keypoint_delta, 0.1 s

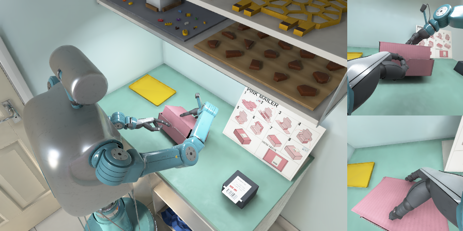R 56 1036 981, -76 57 31, 64 57 52, 96, tips 15 -12 122, 21 105 124, 5 113 123. L -100 1065 878, 65 62 -43, -63 12 -77, 0, tips 33 -78 95, 29 -112 120, 6 -40 64. Base. Camera 1962, -2 73 69, 100 3 0

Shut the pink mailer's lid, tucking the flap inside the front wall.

R495525505493475490476498483t497500500i500501500m483510498 L511496511498500498498500498t500499499i500502501m500500500
